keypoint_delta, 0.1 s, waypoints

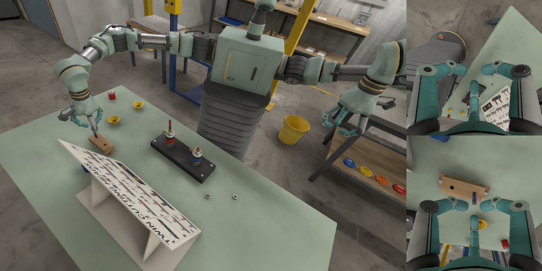R -382 589 574, 0 100 0, -63 0 78, 24, tips 0 -20 133, 17 10 132, -17 10 132. L 488 370 457, 0 100 0, 40 1 -92, 29, tips 0 22 133, 19 -11 132, -20 -11 132. Base. Camera 685, 10 71 70, 99 -13 0

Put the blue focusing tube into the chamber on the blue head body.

R501524499496501504503501497t500499500i500499500m500500500 L500500500499500504502500495t500500500i500500500m500500500 B500500500
